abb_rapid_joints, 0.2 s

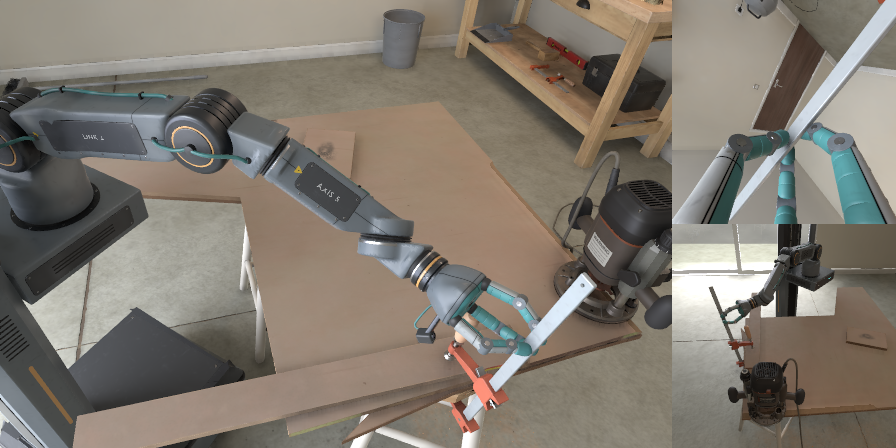R joints 78 73 48 -138 39 41, 135 -900 1006, -25 -96 -14, 96 -26 7, 13, tips 0 -1 143, 15 15 149, -15 14 148. Torso joints 530. Camera -315 -840 1553, 65 34 -67, 49 -87 3
MoveAbsJ [78.3,72.8,48.4,-138.0,39.0,41.0], vmax, fine, tool0;
g_MoveTo 12.9;
Set_thumb [0.0,-1.4,142.7];
Set_index [15.3,15.4,148.9];
Set_middle [-14.7,13.8,148.4];
Set_torso [529.7];

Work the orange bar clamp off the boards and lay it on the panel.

MoveAbsJ [78.3,71.5,51.9,-147.3,44.6,43.3], vmax, fine, tool0;
g_MoveTo 0.0;
Set_thumb [0.0,12.4,133.8];
Set_index [8.8,2.2,144.6];
Set_middle [-9.0,3.0,144.6];
